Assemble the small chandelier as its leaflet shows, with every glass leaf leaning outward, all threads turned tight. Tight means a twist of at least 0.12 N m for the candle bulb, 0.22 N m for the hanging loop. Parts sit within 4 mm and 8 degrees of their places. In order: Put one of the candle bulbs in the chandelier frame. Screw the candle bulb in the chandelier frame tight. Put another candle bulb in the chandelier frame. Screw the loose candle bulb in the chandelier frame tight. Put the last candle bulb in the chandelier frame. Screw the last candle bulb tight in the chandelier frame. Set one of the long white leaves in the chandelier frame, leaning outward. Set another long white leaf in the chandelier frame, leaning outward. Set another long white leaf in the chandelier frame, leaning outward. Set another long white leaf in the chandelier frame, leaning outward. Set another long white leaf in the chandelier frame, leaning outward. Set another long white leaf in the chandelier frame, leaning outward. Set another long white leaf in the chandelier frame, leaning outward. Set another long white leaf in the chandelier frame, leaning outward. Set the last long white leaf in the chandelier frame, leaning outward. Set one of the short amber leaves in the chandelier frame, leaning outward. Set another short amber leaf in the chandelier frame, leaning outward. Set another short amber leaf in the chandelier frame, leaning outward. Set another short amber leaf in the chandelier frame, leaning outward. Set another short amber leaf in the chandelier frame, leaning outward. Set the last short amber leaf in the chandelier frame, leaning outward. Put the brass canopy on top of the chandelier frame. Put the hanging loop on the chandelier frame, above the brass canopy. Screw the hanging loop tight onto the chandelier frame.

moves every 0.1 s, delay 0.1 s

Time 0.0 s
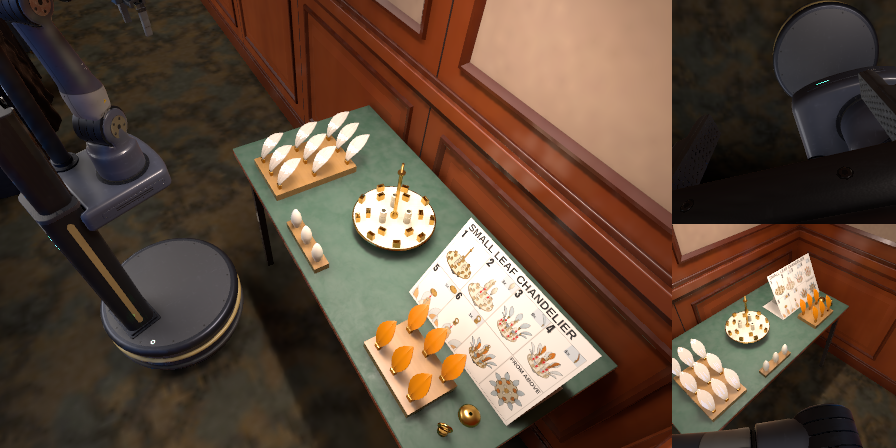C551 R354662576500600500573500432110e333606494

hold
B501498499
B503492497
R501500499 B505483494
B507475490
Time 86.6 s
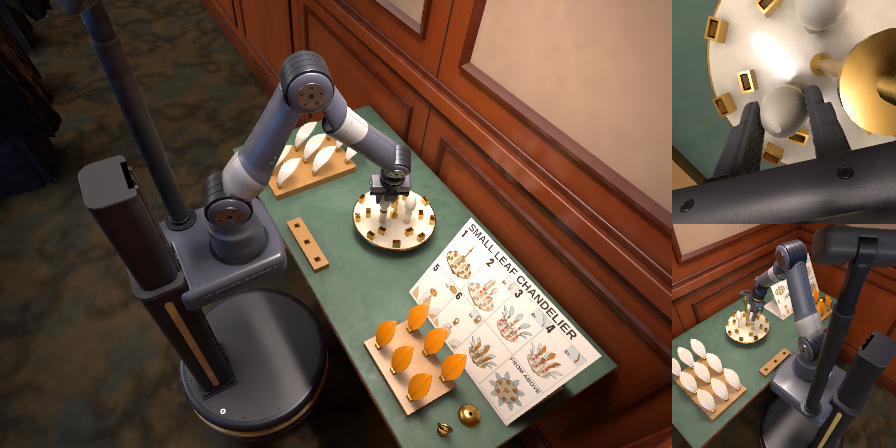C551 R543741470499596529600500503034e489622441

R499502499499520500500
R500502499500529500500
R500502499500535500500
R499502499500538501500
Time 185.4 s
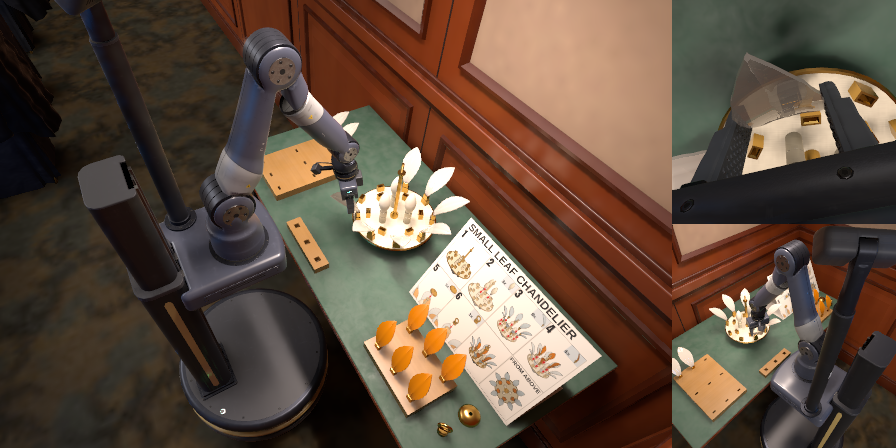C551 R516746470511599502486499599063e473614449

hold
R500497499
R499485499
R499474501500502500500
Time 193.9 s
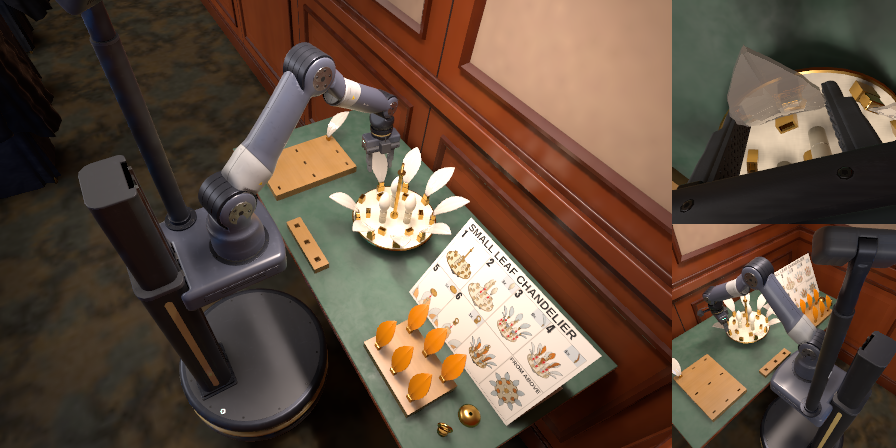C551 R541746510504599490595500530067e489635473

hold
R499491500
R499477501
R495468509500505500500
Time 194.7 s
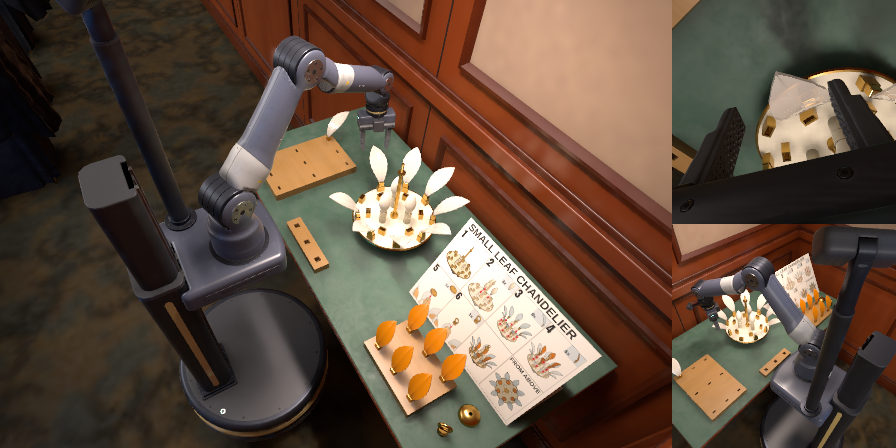C551 R534731526501600490600499502067e483632477

R471499556500532500500
R471501557501533501500
R472504556501532500500
R472507555501532500500
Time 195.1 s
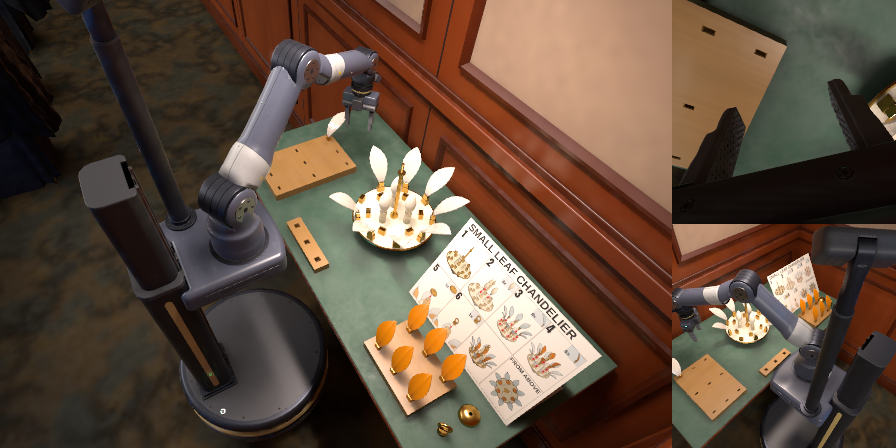C551 R521731551496600491589500454067e480643491

R472510554501532500500
R473513554501532500500
R473516554501531499500
R478520543501525499500
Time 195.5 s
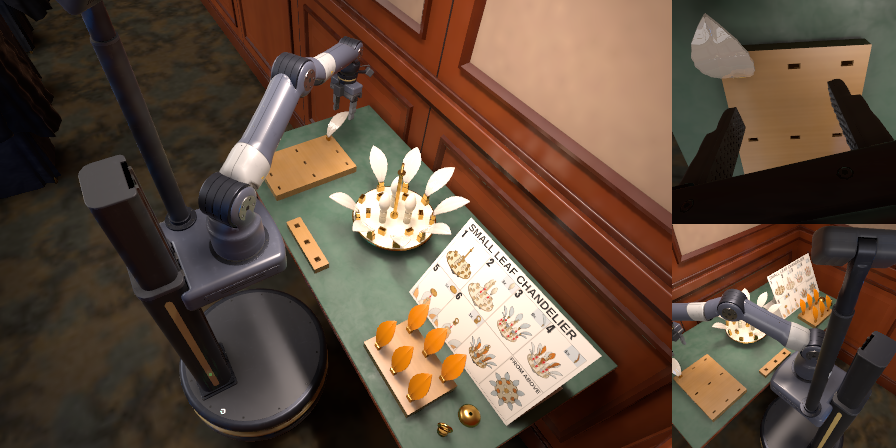C551 R509737575493600494558499419067e476661505

R487525524501514500500
R495522508501506500500
R499510501
hold
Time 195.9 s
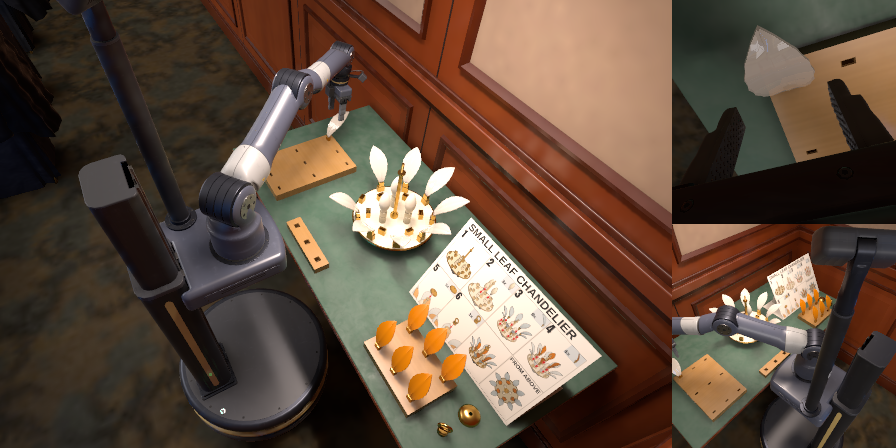C551 R505746582493600495546499411067e475671509

R500499499501500500500
hold
R500499498
hold
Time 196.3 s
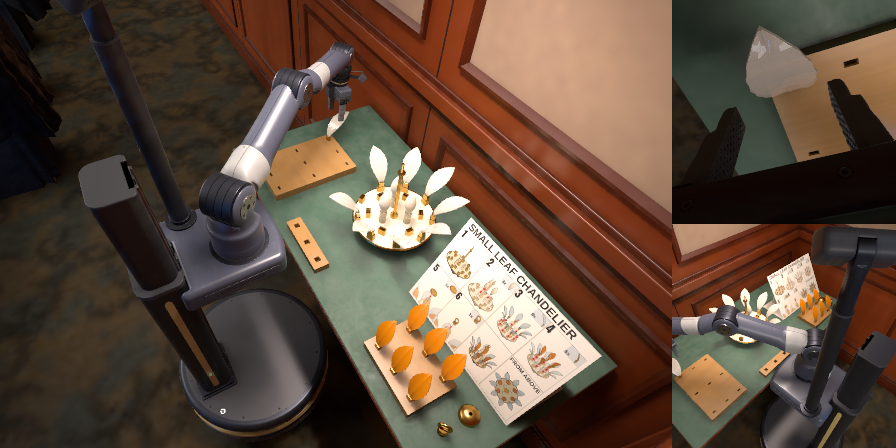C551 R505746582492600496546500411067e475671509

hold
hold
R500512498
R499525498
R498529498
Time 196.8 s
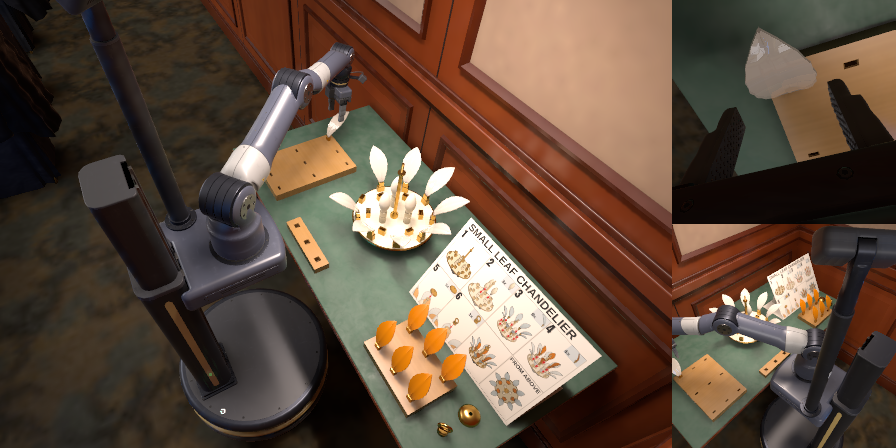C551 R505750582492600496546500411067e476673509

R498524499500500500463
R499514498
hold
hold
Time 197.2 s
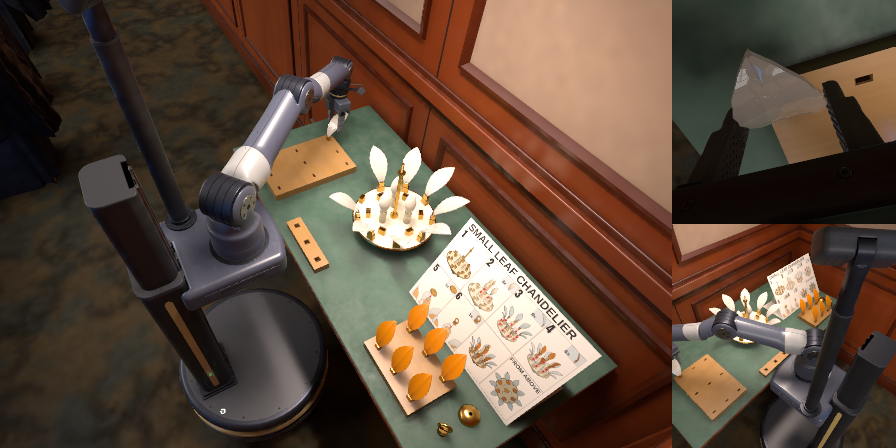C551 R505758582492600496546500411056e476676510

R500496499
R500486499
R500473499
R500465498
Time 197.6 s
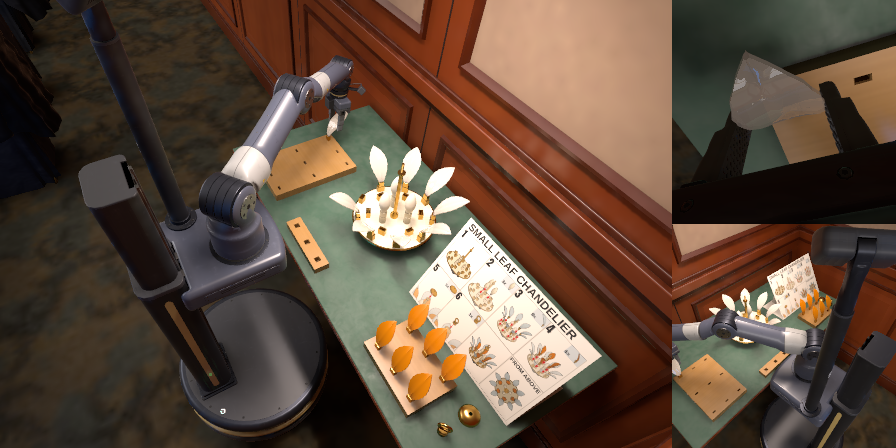C551 R505755582492600496546500411055e475673510

R500463495500498500500
R502468483501489500500
R505475469501479500500
R508483454500470500500
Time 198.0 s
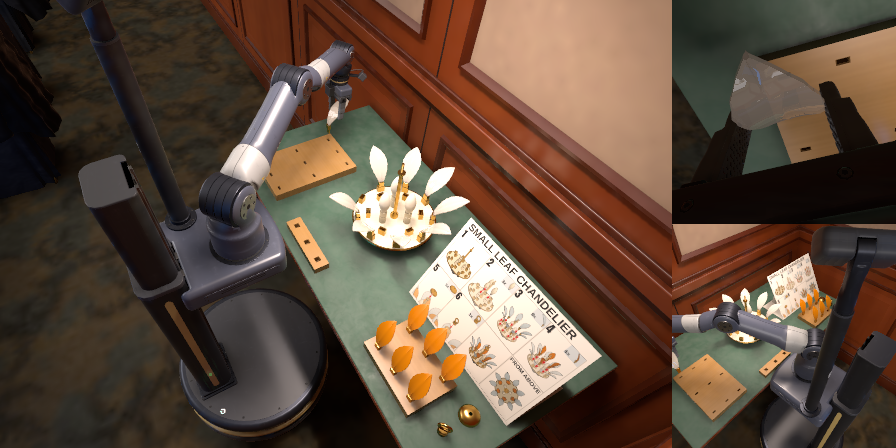C551 R506741577493600496556501417055e475658504

R509489445500463499500
R509492442500461500500
R509492442500461500500
R510493442500461500500
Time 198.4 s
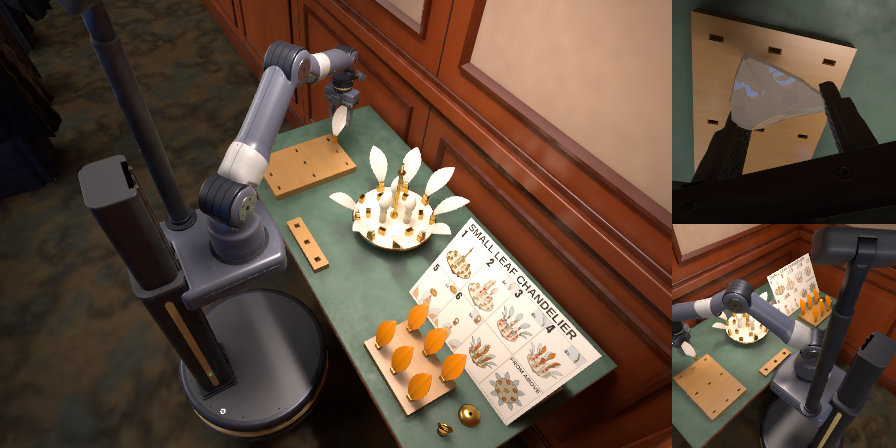C551 R510737554497600494591501459055e474638490

R510493442500460500500
R509493442500460500500
R509492442500460500500
R510492442500460500500
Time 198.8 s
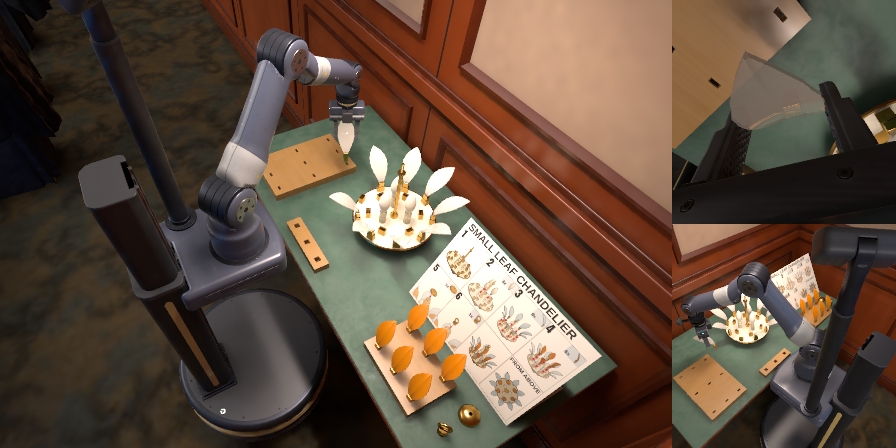C551 R515734529501600494598500518055e473625475

R510493443500460500500
R510493442500460500500
R509494445500462500500
R506502459500472500500
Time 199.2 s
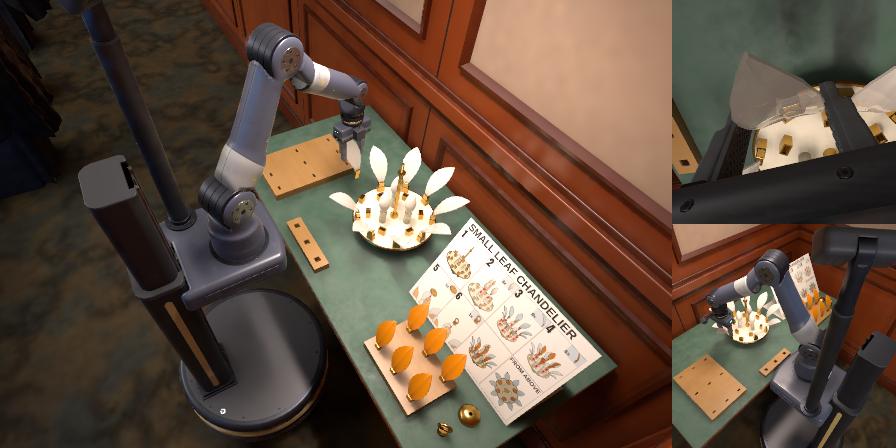C551 R519731504504600496571500570055e471617460

R503509475500483500500
R501508489500492500500
hold
hold
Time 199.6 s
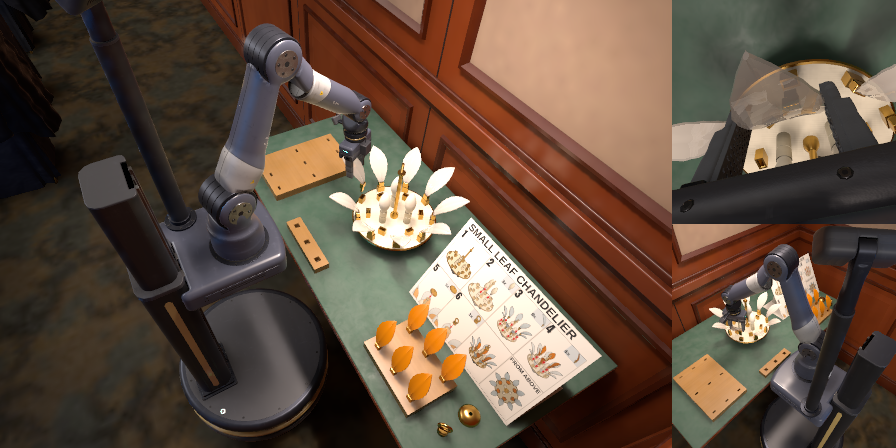C551 R520734495505600498553499585055e472616458

hold
hold
R501509499499500500500
R501517499
R501518499
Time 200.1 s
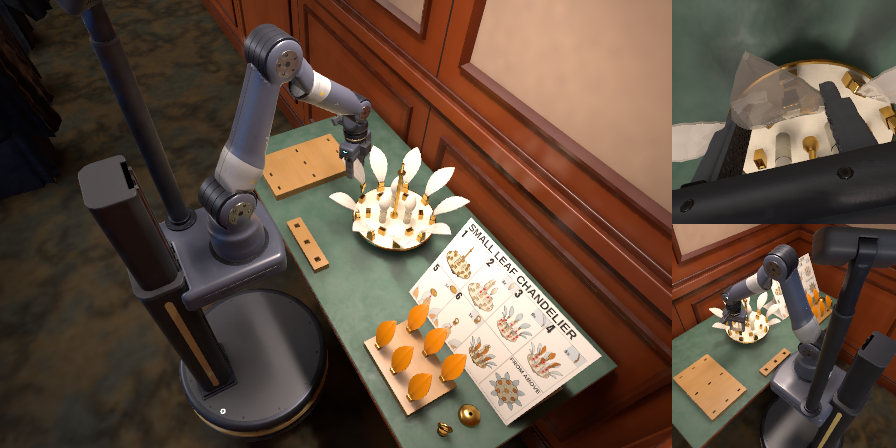C551 R521737495505600497554500584055e474618460

R500516499
R499515499
R499514499
R499507499
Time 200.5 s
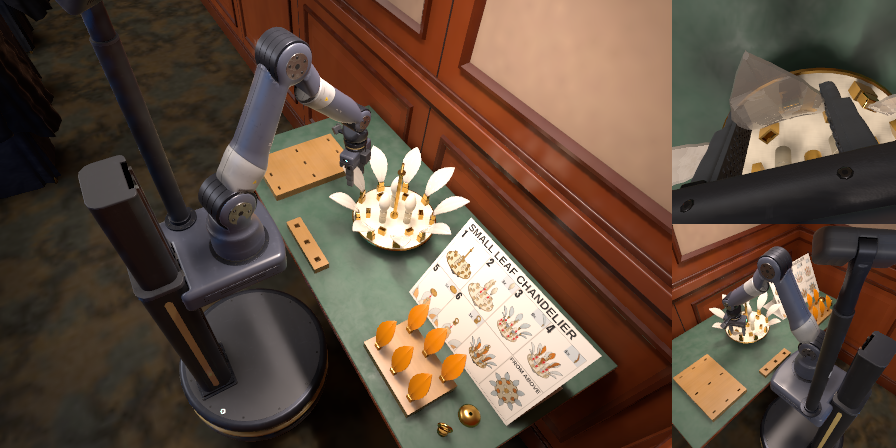C551 R521744495505600497554500584055e478621463

R500502499
hold
hold
R500501499500500500512
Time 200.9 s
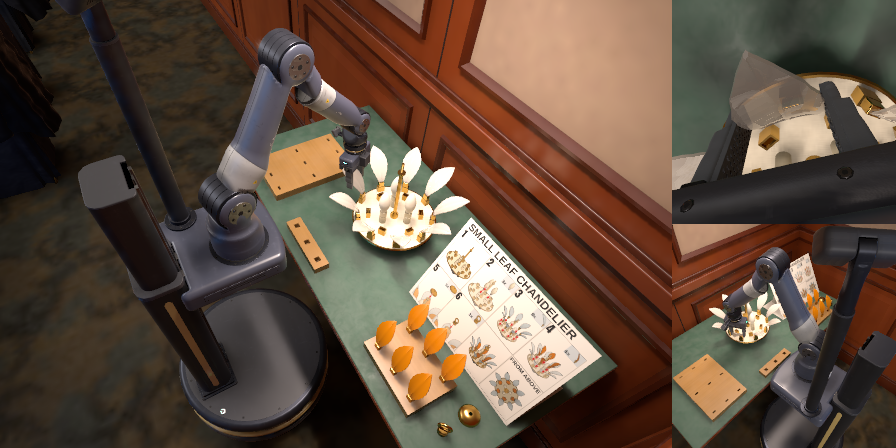C551 R521745495505600497554500584055e478621463

hold
hold
hold
R499491499
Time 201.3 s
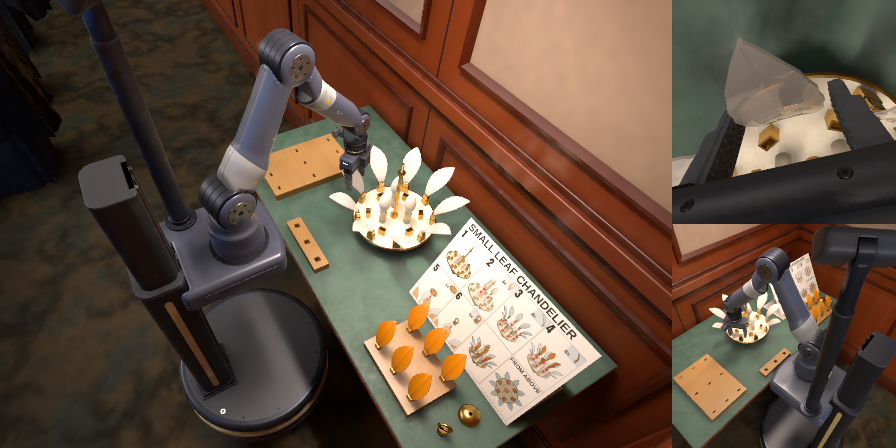C551 R521746495505600497554500584067e478621463

R499477500
R501469491500504500500
R503469475499512499500
R506475458499519498500
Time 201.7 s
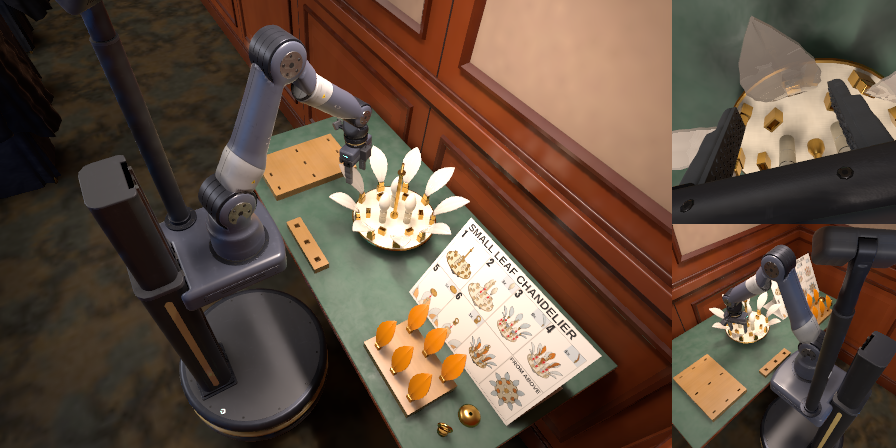C551 R522734490505600496561500580067e472616456

R507485446498525498500
R508491439497529498494
R509494436497530498500
R508495436497530498500
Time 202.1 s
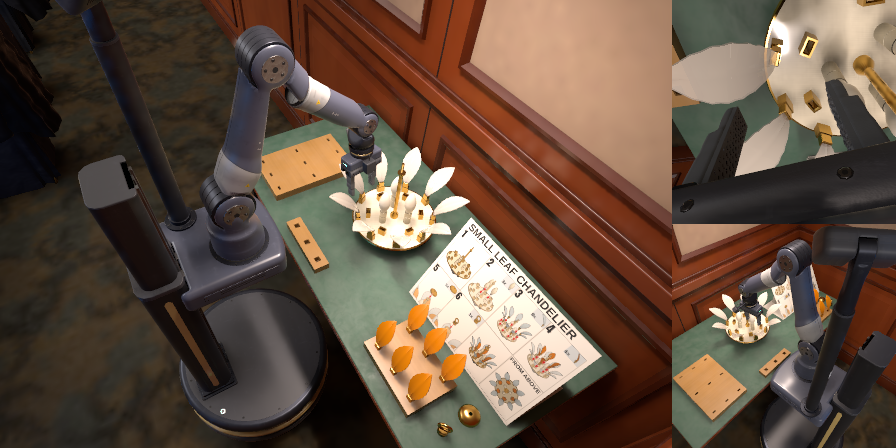C551 R525729465505599491587500549061e469612444

R508496436496530499500
R508497436496529500500
R508499436496529500500
R508500436495530500500
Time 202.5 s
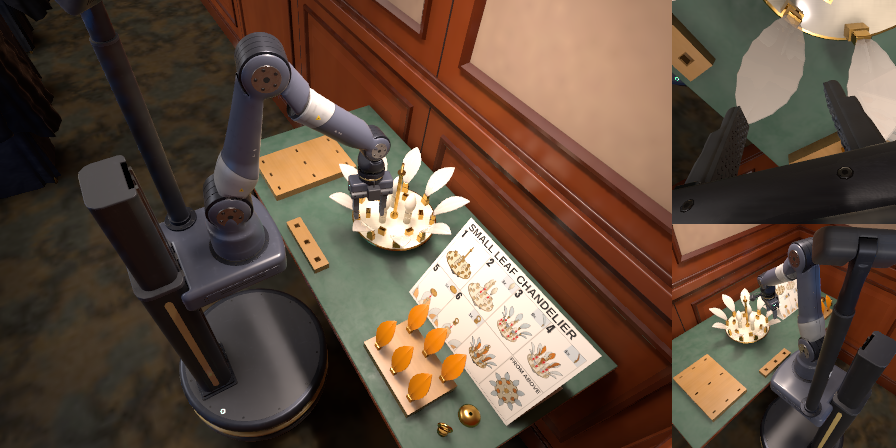C551 R529728438501599485600500507061e470611435

R508501438495530500500
R508502437496530500500
R507503437496530501500
R507505437496530501500
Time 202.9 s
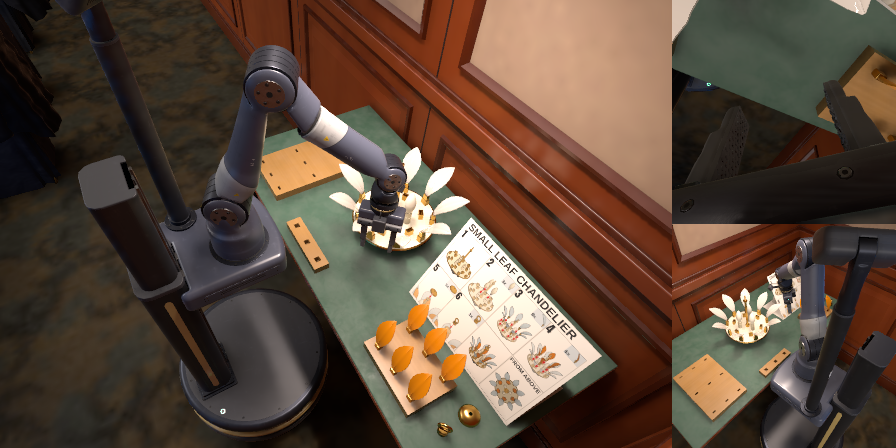C551 R532729411492598481593501462061e476614426

R507506438496529502500
R507507439496529502500
R507508439497529502500
R506514444497527502500
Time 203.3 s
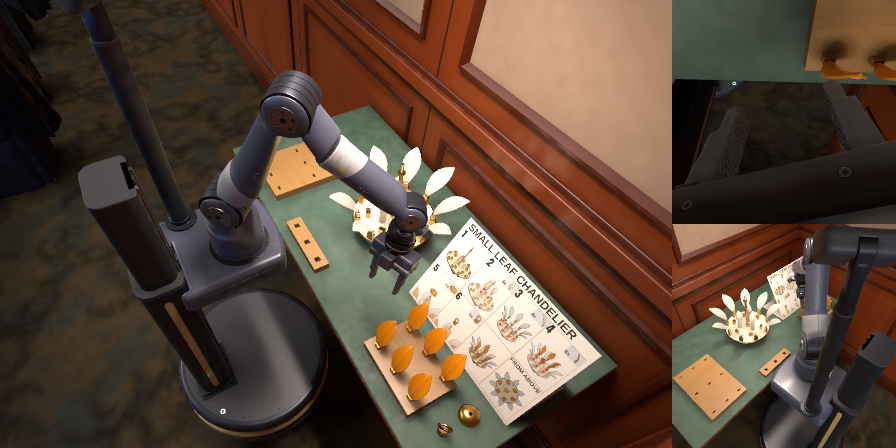C551 R535732384481597483567501426061e486620413

R504524454498522502500
R502531468498516502500
R500533483499508501500
R499525494499502500500
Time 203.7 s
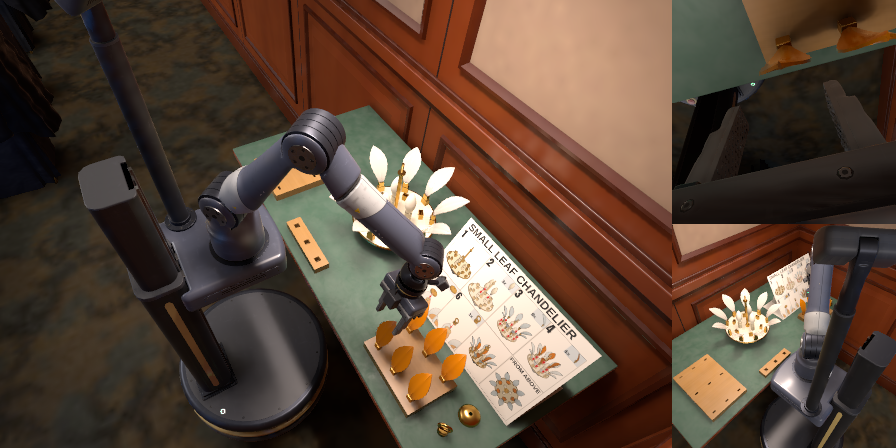C551 R537744369474596487547501412061e495631403

R499511499
hold
hold
hold
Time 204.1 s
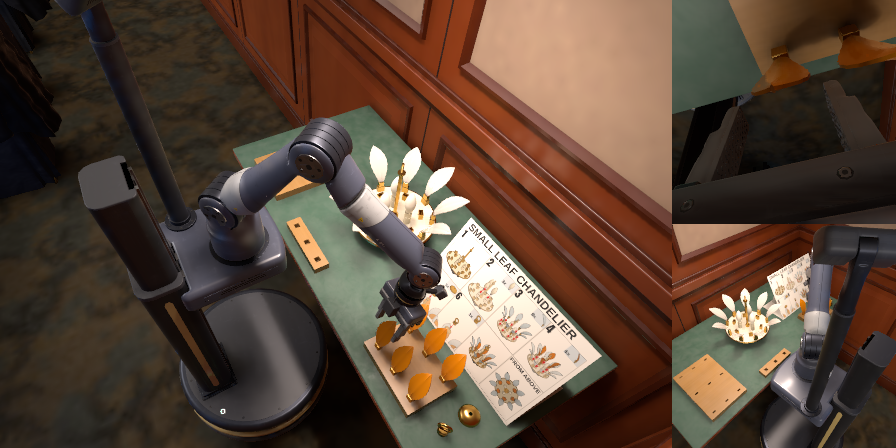C551 R537747369474596486547500412061e497632402

hold
hold
hold
R499500501
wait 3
R498512499500501499500
R497524498
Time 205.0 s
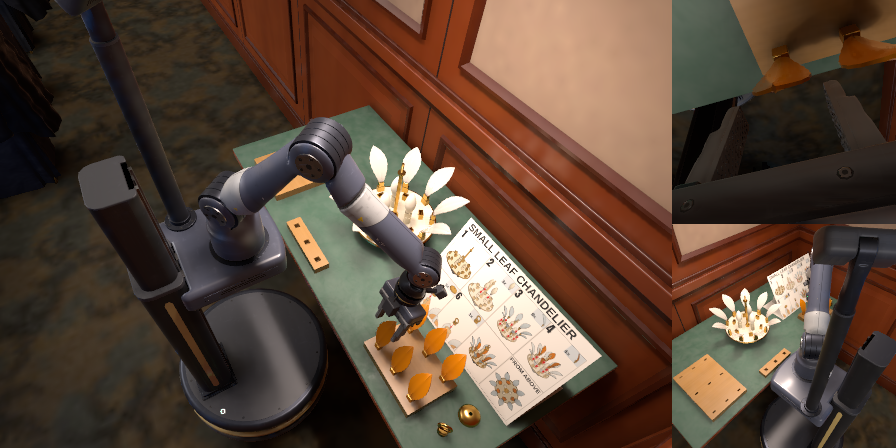C551 R537747369475596486547500412061e497633402

R496527498
R496524499500500499469
R497514500
R499504500
